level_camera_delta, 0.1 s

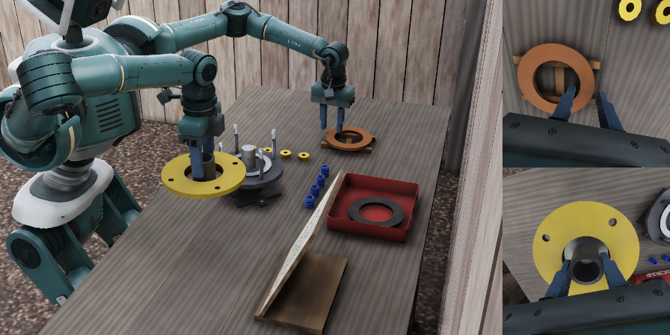R -115 675 1152, 0 100 0, 33 0 95, 46. L 201 850 1647, 0 100 0, -89 0 45, 36. Base. Camera 898, -1 51 86, 100 3 0

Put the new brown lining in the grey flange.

R499493501500500500490 L499516502500500500500
